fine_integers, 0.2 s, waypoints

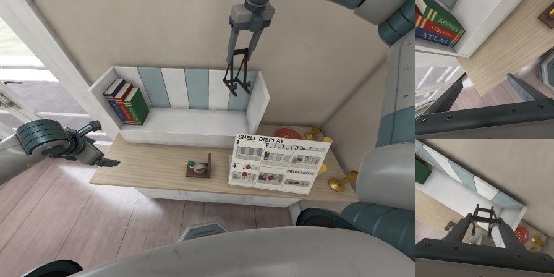R 702 -240 1276, 26 4 -97, 16 -99 0, 74. L 503 361 1031, 42 11 -90, -64 -66 -39, 128. Base. Camera 129 -12 1524, 60 -11 -79, -17 -99 0
70240,-23960,127570,-30866,-2526,-4057,7364,50317,36102,103149,-25849,11148,-5086,12800,0,0,0

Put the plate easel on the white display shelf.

72412,-18524,123175,-31144,-511,-4207,6357,50323,36090,103167,-25857,11152,-5094,12800,-6,-14,-2
